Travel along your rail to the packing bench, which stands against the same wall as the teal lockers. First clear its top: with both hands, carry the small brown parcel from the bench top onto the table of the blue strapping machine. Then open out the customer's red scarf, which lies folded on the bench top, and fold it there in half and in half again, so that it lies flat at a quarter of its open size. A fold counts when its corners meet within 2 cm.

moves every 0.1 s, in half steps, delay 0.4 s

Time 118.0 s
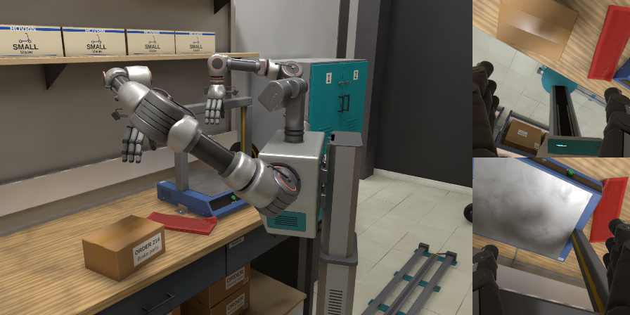C516 R483575678500600500474500404126t500425645i523574647m500574647r477574647e562531697 L427581562500600500526500597126t500576645i523426647m500426647r477426647e456540485

hold
R500496500 L500496500
R500486500e500486500 L500486500e500486500
R500472500e500470500 L500472500e500470500
R500460500e500460500 L502460499e500460500
R502450499e499456498 L502450499e501456502
R500448500e500454496 L500448500e501456502
R500456500e499458498 L500456500e501458502
R500462500e500460500 L500460500e500460500
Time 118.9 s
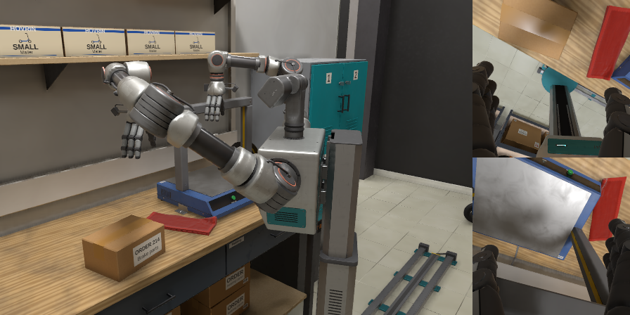C516 R483570678500600500474500404126t500425645i523574647m500574647r477574647e562527697 L427577562500600500526500597126t500576645i523426647m500426647r477426647e456536485

R500462500e500460500 L498462501e500460500
R500462500e500460500 L498462501e500460500
R500460500e500460500 L500460500e500460500
R500460500e500460500 L502460499e500460500
R500460500e500462500 L500462500e500462500
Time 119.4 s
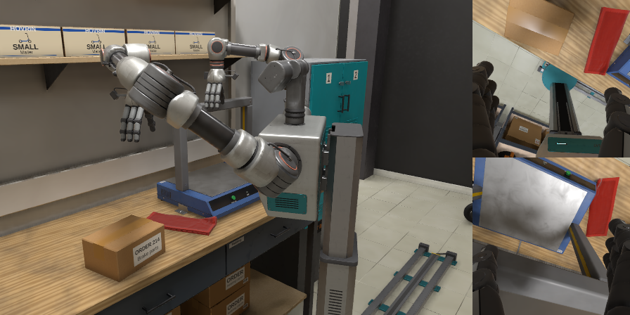C516 R483556678500600500474500404126t500425645i523574647m500574647r477574647e562513697 L427563562500600500526500597126t500576645i523426647m500426647r477426647e457522486

R500464500e501464502 L500464500e500464500
R500468500e499464503 L500468500e499464498
R500478500e500466504 L500476500e498466497
R500490500e500482504
hold
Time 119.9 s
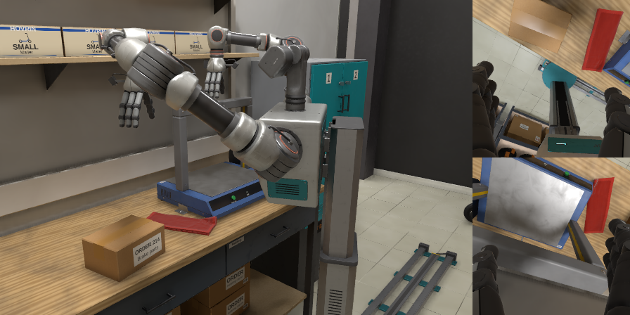C516 R483545678500600500474500404126t500425645i523574647m500574647r477574647e562502697 L427552562500600500526500597126t500576645i523426647m500426647r477426647e457511486

hold
hold
L500498500
hold
R506500499498498501500
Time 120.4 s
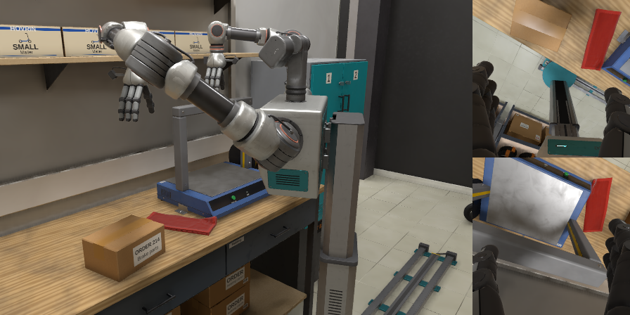C516 R483542678500600500474500404126t500425645i523574647m500574647r477574647e562498698 L427549562500600500526500597126t500576645i523426647m500426647r477426647e456507485

R520508497492490502500e523512511
R540518496486480504500e544528522
R561528488478470506500e563546534
R573536474469458510500e574566544
R578544455463448516500e574586548
R578548436460438520500e565604549
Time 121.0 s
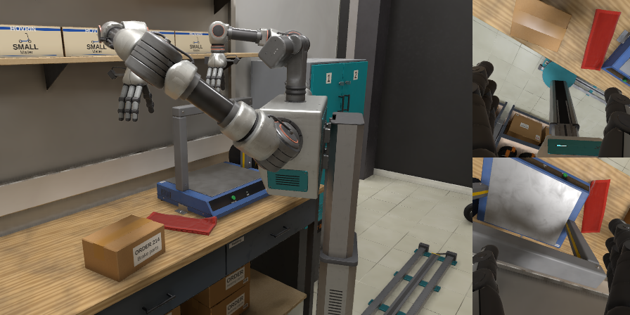C516 R485543677499600496479496402126t500425645i523574647m500574647r477574647e568501700 L427549561500600500526500597126t500576645i523426647m500426647r477426647e456507485

R576544418461432524500e550614547
R573538408462430526500e531614542
R568530409465432526500e509606534
R562522417470438523500e496592528
R551516434477450519500e488568519
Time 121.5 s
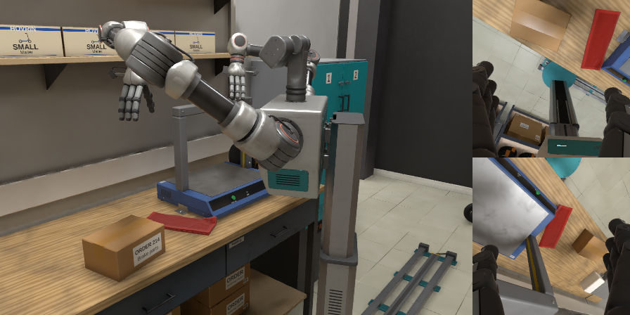C516 R506555664494593464528467410126t500425645i523574647m500574647r477574647e586526713 L428549562500600500526500597126t500576645i523426647m500426647r477426647e456507485

R534510456485466514500e487546513
R517504478493482507500e493522507
R506500494e499508503
Re498502501
Re501502502
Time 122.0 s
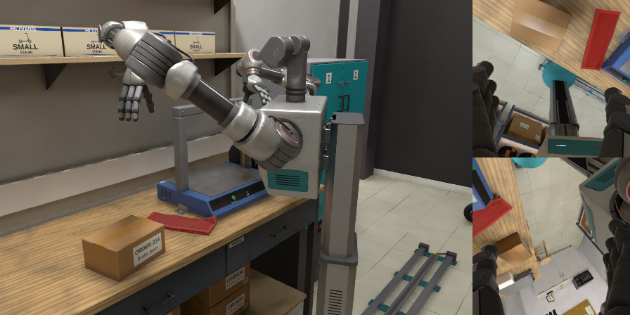C516 R522561642502579439577460451126t500425645i523574647m500574647r477574647e586548720 L427549562500600500526500597126t500576645i523426647m500426647r477426647e456507485

hold
R498506501t500505500i500495500m500495500r500495500 L499504498t500495500i500505500m500505500r500505500
R496514500497502499500t500510500i500490500m500490500r500490500 L496514493506502501500t500489500i500511500m500511500r500511500
R493528500497504499500t500511500i500489500m500489500r500489500 L491530485511506503500t500488500i500512500m500512500r500512500
R487546501500504500500t500510499i500489499m500489499r500489499 L484548474515508502500t500490500i500511500m500511500r500511500
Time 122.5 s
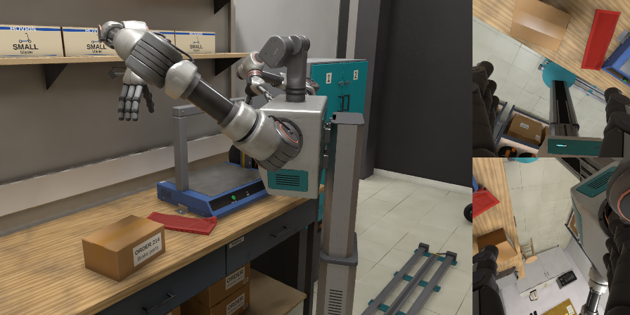C516 R524561640504578437580460456126t500425645i523574647m500574647r477574647e585549720 L427549562500600500526500597126t500576645i523426647m500426647r477426647e456507485

R481562500500506500500t500508499i500496499m500496499r500496499 L477564467521510504500t500493500i500504500m500504500r500504500
R475572497497510499500t500506500i500496500m500496500r500496500 L474576462524514504500t500494500i500504500m500504500r500504500
R469574491497514499500t500497500 L475580459525514506500t500503500i500501500m500501500r500501500e501564417
R462568481500516500500t500505502i500493501m500493501r500493501 L480572463524512504500t500496501i500506500m500506500r500506500e506562426
R455556469498520501500t500500499i500498500m500498500r500498500 L485564467521510504500t500500499i500502500m500502500r500502500e510558435
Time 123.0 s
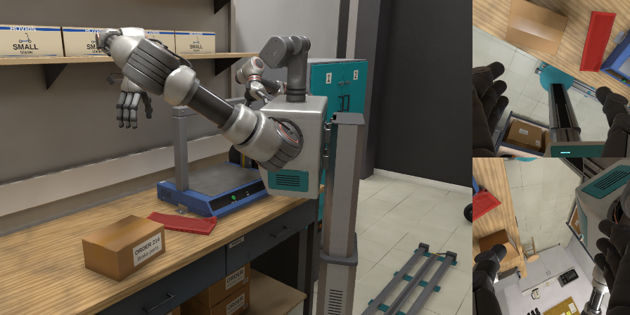C516 R522569641502577436579460454104t500437645i523559647m500559647r477559647e573573723 L425557558498600509531492595104t500562646i523441647m500441647r477441647e455515473

R443546457496524500500t500504500i500499500m500499500r500499500e474502500 L485556472518510503500t500496500
R433540448496526500500t500511500i500495500m500495500r500495500e442516498 L484550474517508504500t500488500i500505500m500505500r500505500
R426538445496528500500t500500499i500501500m500501500r500501500e424536491 L483550475517508504500t500500499i500499500m500499500r500499500
R427536442496528500500t500499500e413546481 L483550475515508502500t500501499
R428534441494528501500t500496500 L485548476514508503500
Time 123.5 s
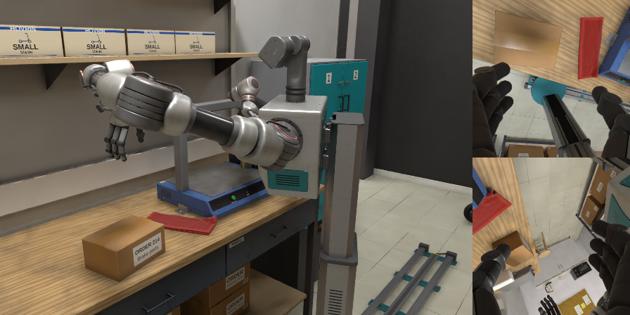C516 R511588635492575434571457444096t500441646i523555647m500555647r477555647e568587721 L419577548497595531542473587097t500559646i523445647m500445647r477445647e456532454

R429534442494530501500t500498500 L488546477514508503500
R429536442494530501500 L488546477515506502500
R429536442494530501500 L485548476517506504500
R428536441494528499500 L484548474517508504500
R428536441494528499500 L485548476515508502500
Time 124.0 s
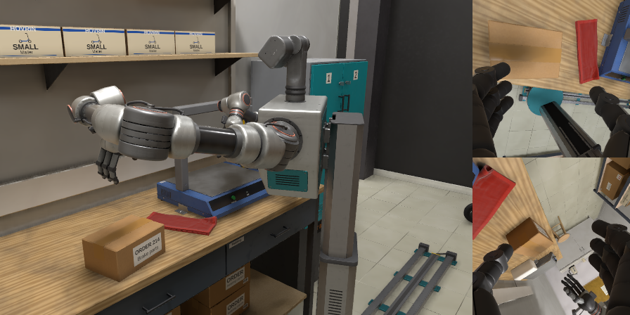C516 R491598619476571434554454430095t500442646i523555647m500555647r477555647e545599715 L415591542497589545550463578095t500557645i523444647m500444647r477444647e460544444

R428536441494530501500 L485548476514508503500
R429536442494530501500 L485548476515508505500
R429536442496528500500 L486546478517508504500
R428536441496528500500 L486546478515506502500
R428536441496530500500 L485550476514506503500
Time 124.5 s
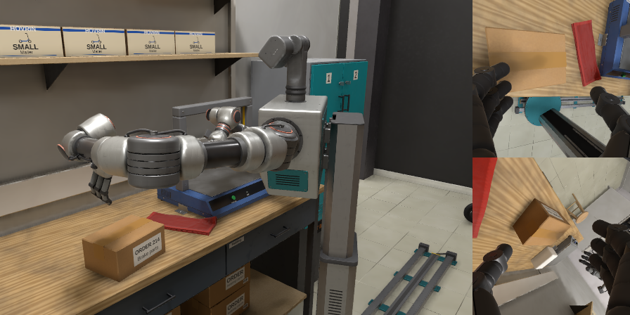C516 R471609603459568439533449421095t500442645i523556647m500556647r477556647e525612701 L411604536498582558557453568096t500558645i523444647m500444647r477444647e464556437

R428538441496530500500 L485550476515508505500
R429538442496528500500 L486548478517508504500e506526494
R433536445496528500500e468526426 L486544478515506502500
R440530452496524500500e475518433 L488538481513506502500
R451524462497520502500e484514447 L491532485509506504500
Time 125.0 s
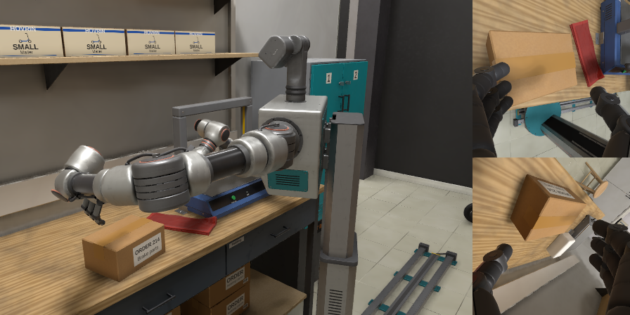C516 R452618588445565448513445417095t500442645i523556647m500556647r477556647e513621685 L407615530500574568562447558096t500558645i523444647m500444647r477444647e467564434

R466518476498514501500 L494522490507504503500
R483512487498508501500 L497512495
R492506495
hold
hold
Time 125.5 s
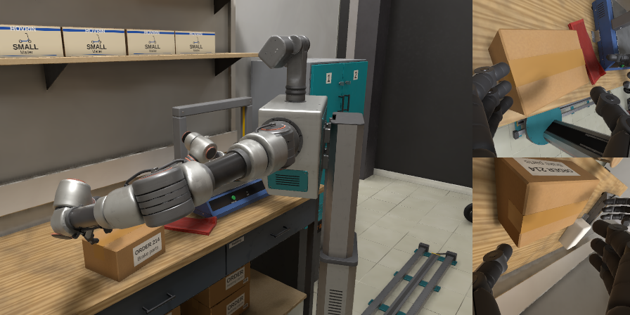C516 R434627573434563460493441420095t500442645i523556647m500556647r477556647e504628663 L403627525504564577568442545096t500558645i523444647m500444647r477444647e468570434

hold
hold
R500502500e504494502 L500502500e500500500
Re509488504 Le499494503
Re514482503 Le496484505
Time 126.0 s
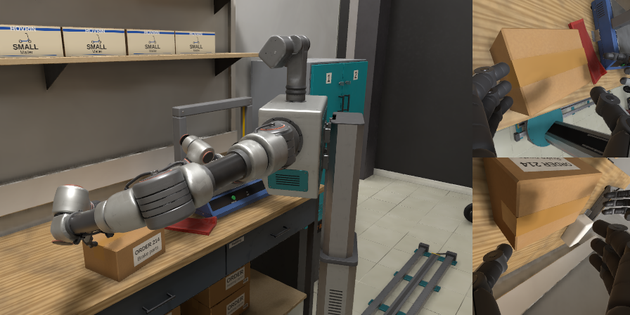C516 R433628572433563461491441420095t500442645i523556647m500556647r477556647e504629662 L403628524504563577568442544096t500558645i523444647m500444647r477444647e468571434

R501500502e515480502 Le496480505
Re514482503 L500500500e496482505
R500500500e510484501 Le498486504
Re506490499 L500500500
hold
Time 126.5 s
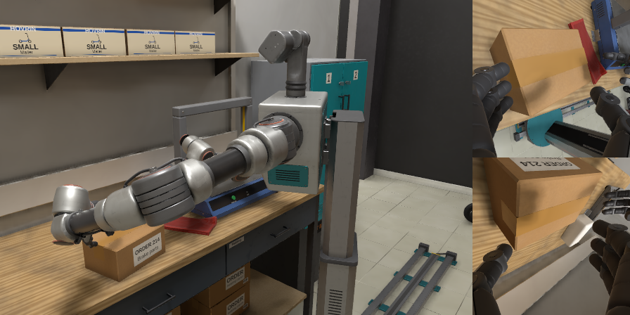C516 R433628572433563461491441420095t500442645i523556647m500556647r477556647e507625663 L403628524504563577568442544096t500558645i523444647m500444647r477444647e467568434

hold
R497510499 L498510501
R493522500499500498500e516518488 L496522505
R489540497498500497500e529530478 L495540510501500497500
R485554498498500497500 L494554513500500496500
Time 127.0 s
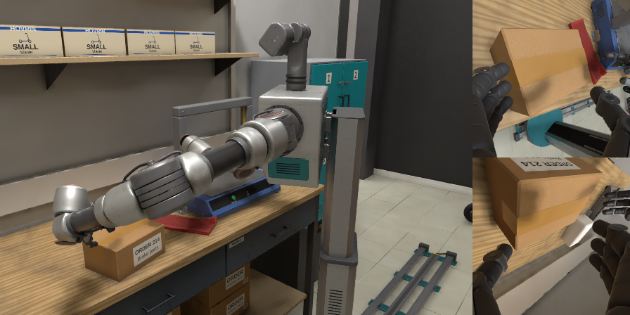C516 R433628572433563461491441420095t500442645i523556647m500556647r477556647e508623663 L403628524504563577568442544096t500558645i523444647m500444647r477444647e467566435

R482560497498500497500 L493562516497500495500
R481558495498500497500 L494560518
R481546488 L501546521497498499500
R485532483 L506532522497498499500
R487516480 L511516521
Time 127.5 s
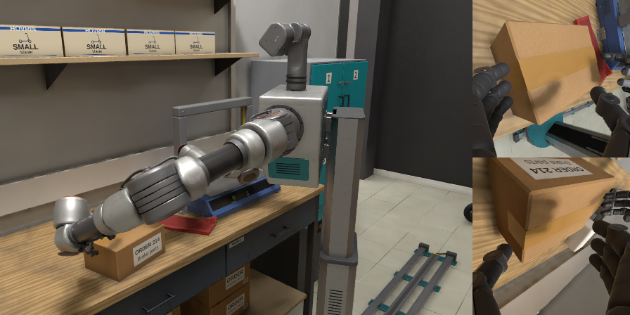C516 R429640571434564460489440421095t500442645i523556647m500556647r477556647e514629660 L402640527506564577566440545096t500558645i523444647m500444647r477444647e463572440

R488506481 L512506519
R488500481 L510500517
R490500483499500498500e487494490 L510500517i500501500
R492500486t500503500 L510502517502502499500m500502500r500502500
R491502489t500506501 L508502516i500505500m500505500r500505500
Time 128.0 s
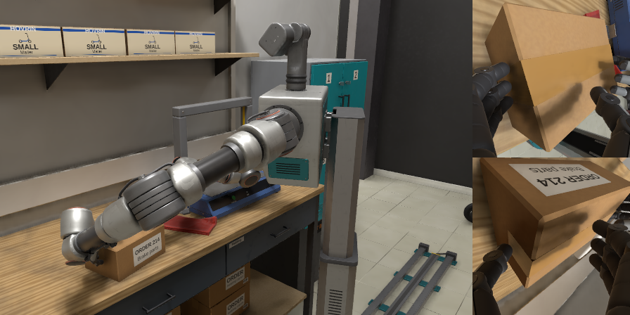C516 R425648567435564460489439421096t500442645i523556647m500556647r477556647e513630654 L403648533506565576566440546096t500558645i523443647m500443647r477444647e461576443

R492502491497498502500t500509502 Li500507501m500507501r500507501
Rt500511502 Li500509501m500509501r500509501
Rt500513503 Li500510502m500510502r500510502
Rt500515503 Li500511502m500511502r500511502
Rt500516503 Li500512502m500512502r500511502
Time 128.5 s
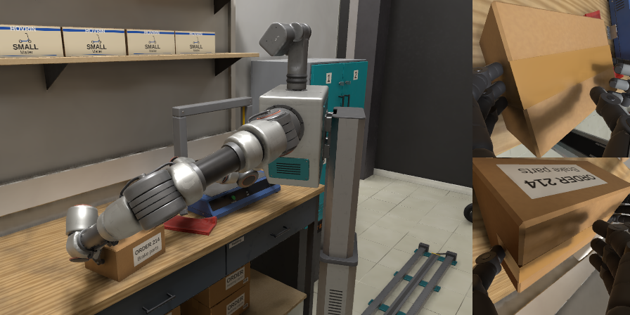C516 R424647565435566461488441420103t500434643i523556647m500556647r477556647e511629652 L404648534504566575566441548101t500557645i523438645m500438645r477438645e461575443

R496496493t500517503 L508496514i500513502m500512502r500512502
R497488495t500519503 L511486514i500513502m500513502r500513502
R501472494t500520503 L515472517i500514502m500514502
R508456498t500522503 L520458518i500515502m500514502r500514502e500478493
R517444501495494503500t500524503 L531448521503502498500i500515502m500515502r500514502
R525438503495492503500t500526503 L542442523503498498500i500515502r500514502
R534436510496488505500t500528502e496484531 L556440526503496498500i500515502m500515502r500514502
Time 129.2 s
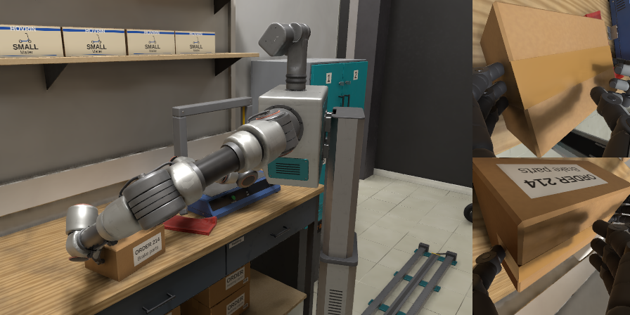C516 R424647565436566462487441420103t500435643i523556647m500556647r477556647e511629652 L404647534504566575565441548100t500558645i523440646m500440646r477440646e462574442

R542436514496484505500t500530502e498482543 L567440532506494499500i500515502r500515502
R549436519495482503500t500531502e502482546 L577438537506492499500i500515502m500515502
R555438520495482503500t500532502e507482545 L585438539505490497500
R556438522496480505500t500533501 L588438540505490497500i500516501r500515501
R555438520496480505500t500535501 L587440538506490499500m500516501
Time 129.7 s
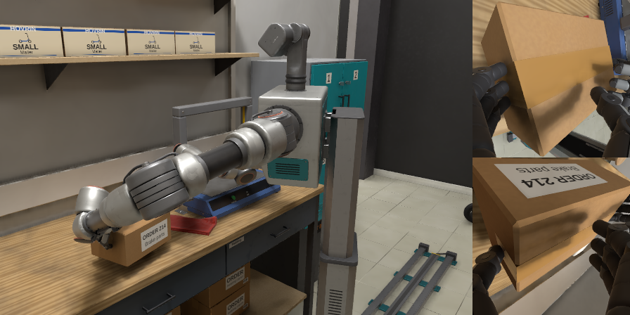C516 R431633570438566458491441420104t500434643i523556647m500556647r477556647e510626660 L413633537500566575563442552098t500558645i523442646m500442646r477442646e467565435

R550444516495482503500t500536501 L579446536506492499500r500516501
R541452510495484503500t500536500 L566452535505494497500i500516501
R528466504495486503500t500536500 L548464529505498497500m500516501
R517476497t500537500 L535476523506500499500i500516501
R508486490494492501500 L523488521r500516501
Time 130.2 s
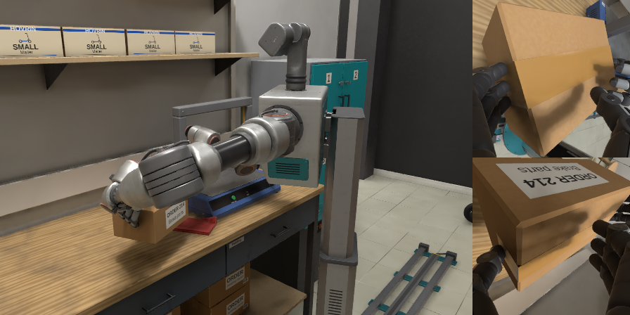C516 R446617579444566450502441419101t500437644i523556647m500556647r477556647e512620673 L433618543489566574555442560097t500558645i523443647m500443647r477443646e475556428

Rt500536499 L513494518
Li500517501m500517501
hold
Lr500517501
hold
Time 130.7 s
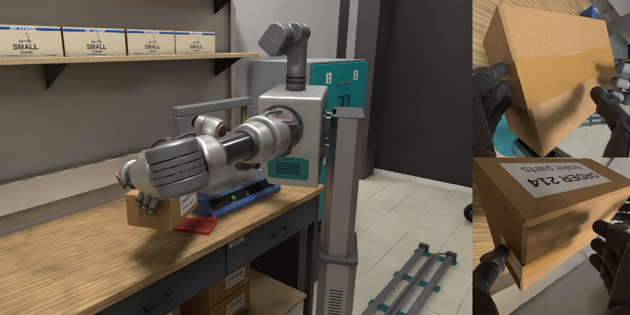C516 R453611582447567447506441419098t500440644i523556647m500556647r477556647e512618677 L441612546485566574551442563097t500558645i523443647m500443647r477443646e476553427

B500499499
Li500518501 B499498497
Lm500518501 B498497494
L512494519r500517501 B498495491
B497494490
B496493488
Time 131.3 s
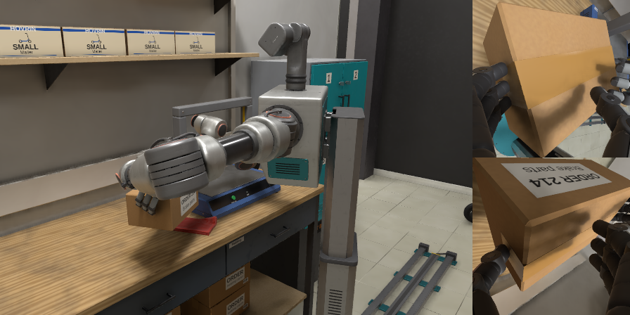C516 R453611583447567448506441419097t500441644i523556647m500556647r477556647e512618677 L441612546486566574551441563097t500558645i523443647m500443647r477443646e476553427

Li500518501r500518501 B496492487
Rt500534499 B496491486
Li500519501 B497491486
B496491485
Rt500533500 Lm500518501 B496492485
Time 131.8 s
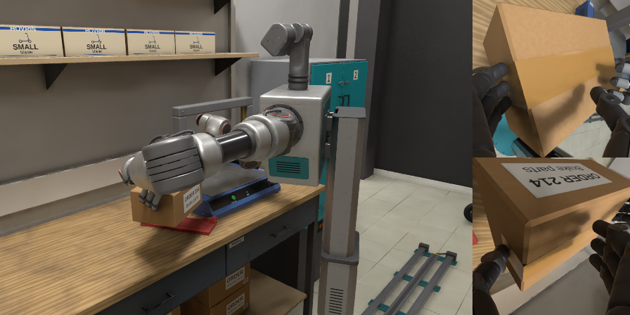C516 R456611590445567450503441419097t500441644i523556647m500556647r477556647e518618681 L443612553488566574554441561097t500558645i523443646m500443647r477443646e474553432

B497492486
B497492488
Rt500533500 Lm500519500 B497493490
Rt500532500 B498495491
B499496493
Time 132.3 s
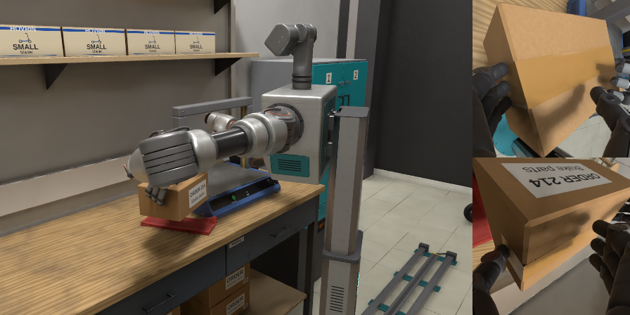C516 R461611601442567453498441419097t500440644i523556647m500556647r477556647e530618688 L446612565493566575557442557096t500558645i523443646m500443646r477444646e469553443

Lm500518501 B499497495
Li500519501
Rt500532501 B500499499
B500498498
Rt500532501 B499497495
